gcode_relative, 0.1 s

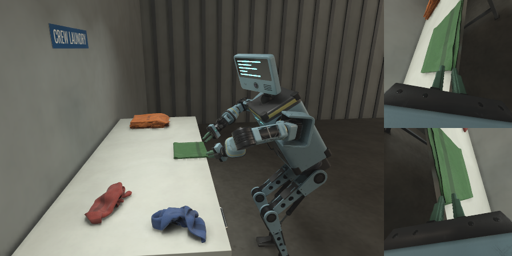R 492 -276 829, 73 52 -45, 53 0 85, 19. L 495 5 825, 65 -64 -41, -53 1 -85, 18. Base. Camera 679 1553 1489, -5 -95 -29, -100 6 -2

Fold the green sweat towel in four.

T1 G91 G1 X-6.7 Y-3.8 Z7.1 A0.0 B0.0 C0.0 S29.5
T2 G91 G1 X-6.5 Y3.7 Z7.0 A0.0 B0.0 C0.0 S29.5
